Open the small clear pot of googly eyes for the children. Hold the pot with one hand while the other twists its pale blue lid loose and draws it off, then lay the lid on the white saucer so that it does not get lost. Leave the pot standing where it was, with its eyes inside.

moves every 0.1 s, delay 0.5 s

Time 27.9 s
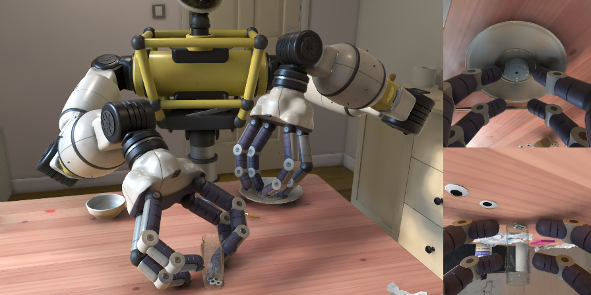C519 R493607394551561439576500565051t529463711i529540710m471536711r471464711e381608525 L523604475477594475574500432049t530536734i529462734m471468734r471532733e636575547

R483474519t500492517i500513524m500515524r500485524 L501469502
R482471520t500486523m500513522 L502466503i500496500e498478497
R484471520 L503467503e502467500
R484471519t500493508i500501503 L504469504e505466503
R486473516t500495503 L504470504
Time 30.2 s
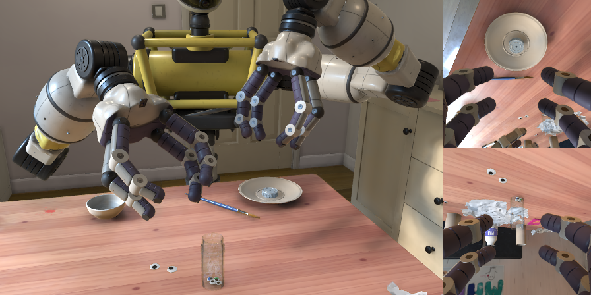C519 R476580413551562440576500564076t529449735i529551735m471550735r471449735e365603525 L526573478477594475574500432075t530550734i529450734m471450735r471550734e636554546

done
